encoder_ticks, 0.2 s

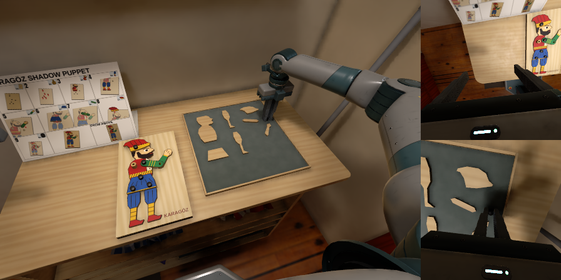R joints 73 51 -79 76 80 -85 24, 678 -442 24, 0 0 -100, 0 -100 0, 15. L joints 104 65 -83 107 -78 107 -135, 529 409 296, 0 0 -100, 0 -100 0, 128. Torso joints 632. Base. Head -16 49. Camera 131 -21 604, 63 -18 -75, -28 -96 0
2883,2625,1145,2907,2963,1081,2326,15,3230,2783,1106,3271,1159,3264,512,128,632,0,0,2048,1866,2602

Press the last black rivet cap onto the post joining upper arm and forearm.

2887,2626,1146,2910,2965,1076,2327,0,3230,2783,1106,3271,1159,3264,512,128,632,0,0,2048,1866,2602
